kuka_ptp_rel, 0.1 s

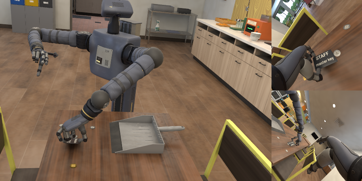R joints 88 64 -91 124 25 -1 47, 507 -61 197, 53 59 -61, 12 66 74, 96, tips 15 -12 123, 24 105 124, 6 106 125, -10 40 66, -22 39 60. L joints -63 135 34 74 149 -31 -55, 652 349 23, 9 10 -99, -72 70 1, 31, tips 15 -16 108, 16 -78 109, 6 -45 63, -10 -42 56, -22 -42 51. Torso joints 592. Camera 1246 1041 661, -76 -52 -39, -60 79 11

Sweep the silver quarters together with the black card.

R: PTP_REL {A1 0.13, A2 -0.03, A3 -0.07, A4 0.00, A5 0.03, A6 -0.03, A7 0.03}
L: PTP_REL {A1 1.54, A2 -0.26, A3 -1.09, A4 3.20, A5 -2.13, A6 1.71, A7 2.79}
L: GRIP(15.9)
